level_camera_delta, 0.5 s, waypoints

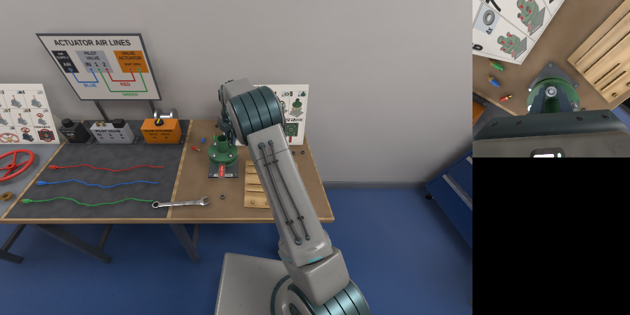R -25 601 632, -1 100 0, 71 0 -71, 23. Base. Camera 740, 0 75 66, 100 0 0

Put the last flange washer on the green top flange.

R500514500500500499477 B500500500
